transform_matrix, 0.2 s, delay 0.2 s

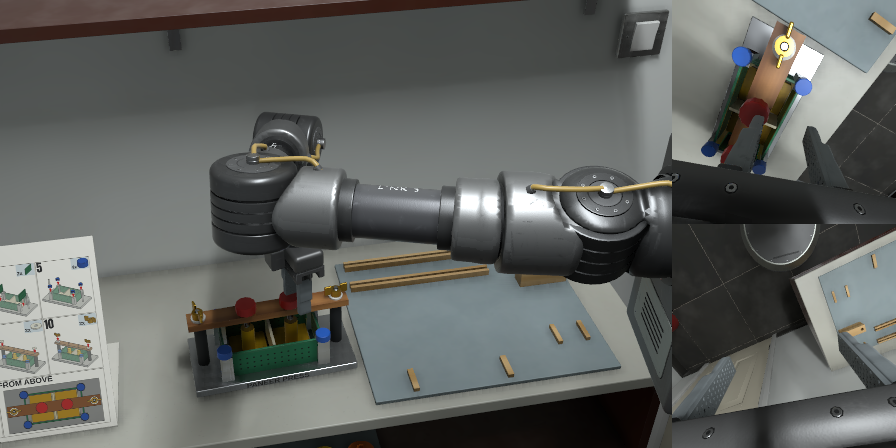R 382 -62 450, 0 0 -100, 0 100 0, 110. L 344 610 155, 0 0 -100, -89 -46 0, 43. Base. Camera -712 527 1066, 81 2 -59, 1 -100 -1
right matrix: -1.000 0.000 -0.002 0.382 0.000 1.000 0.001 -0.062 0.002 0.001 -1.000 0.450; gripper: 0.110
left matrix: 0.460 -0.888 0.004 0.344 -0.888 -0.460 0.000 0.610 0.002 -0.004 -1.000 0.155; gripper: 0.043
base: 0.000 0.000 0.000

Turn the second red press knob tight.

right matrix: -1.000 0.000 -0.001 0.381 0.000 1.000 0.001 -0.062 0.001 0.001 -1.000 0.450
left matrix: 0.453 -0.892 0.004 0.237 -0.892 -0.453 -0.002 0.573 0.004 -0.003 -1.000 0.153; gripper: 0.080
